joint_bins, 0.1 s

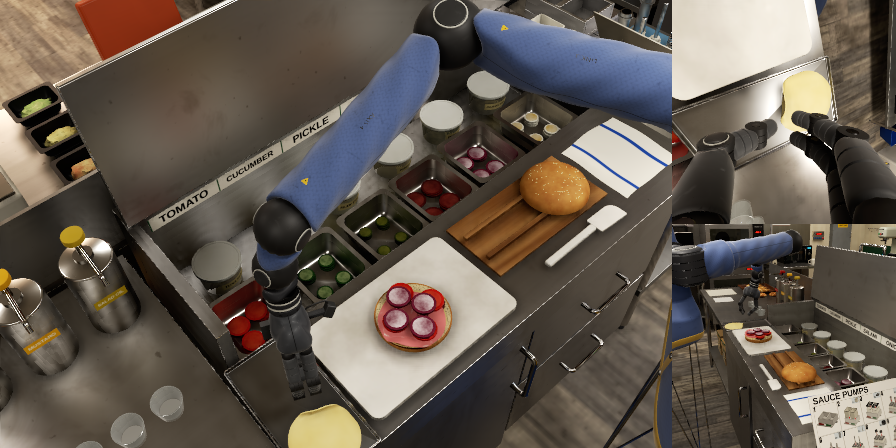R joints 97 5 -110 83 -60 22 43, 745 206 203, -19 23 -95, -60 74 30, 17, tips 0 -20 177, 15 19 178, -15 19 178. Torso joints 787. Base. Camera 376 699 1369, 30 -56 -77, -92 -40 -7

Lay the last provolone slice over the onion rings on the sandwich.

128 123 125 129 125 121 132 36 128 127 128 128 129 128 128 129 128 128 128 128 128
